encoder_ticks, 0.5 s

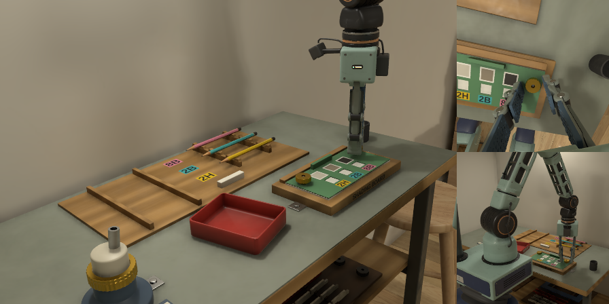R joints 14 23 -1 130 0 27 -42, 379 -94 53, 0 0 -100, 45 -89 0, 36. Torso joints 338. Base. Camera -62 663 396, 67 -63 -39, -70 -71 -6
2209,2314,2038,3525,2053,2355,1565,36,338,0,0,2048

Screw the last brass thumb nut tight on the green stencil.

2373,2323,2220,3522,1899,2367,1009,36,338,0,0,2048
